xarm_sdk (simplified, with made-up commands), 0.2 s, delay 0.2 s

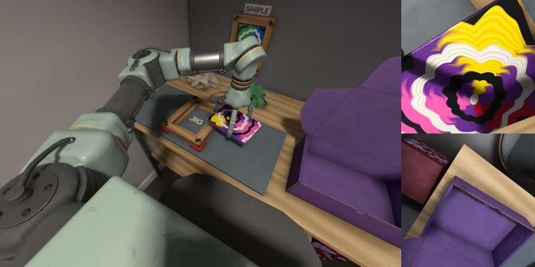R 319 -403 293, 0 0 -100, 0 100 0, 142, tips 0 -82 147, 71 41 147, -71 41 147. L 509 122 86, 0 0 -100, 25 97 0, 142, tips 0 82 146, 69 -37 147, -69 -37 147. Base. Head 29 50. Camera 92 36 490, 56 31 -77, 48 -88 0
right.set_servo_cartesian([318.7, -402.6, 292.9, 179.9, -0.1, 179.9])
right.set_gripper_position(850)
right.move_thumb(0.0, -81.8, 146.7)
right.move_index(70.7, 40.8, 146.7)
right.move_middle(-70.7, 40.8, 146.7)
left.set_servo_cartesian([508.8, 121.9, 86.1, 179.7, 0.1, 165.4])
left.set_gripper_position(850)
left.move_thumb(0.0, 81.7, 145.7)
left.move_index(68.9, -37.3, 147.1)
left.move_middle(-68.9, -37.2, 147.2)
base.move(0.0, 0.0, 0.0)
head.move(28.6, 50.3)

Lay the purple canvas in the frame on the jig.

right.set_servo_cartesian([318.6, -403.1, 292.8, 179.9, 0.0, 179.9])
left.set_servo_cartesian([510.0, 186.4, 86.4, 179.7, 0.0, 132.2])
left.set_gripper_position(767)
left.move_thumb(0.0, 72.9, 148.2)
left.move_index(48.0, -29.5, 152.0)
left.move_middle(-47.9, -29.2, 152.1)
base.move(-0.2, -0.1, 0.0)
head.move(28.5, 50.2)
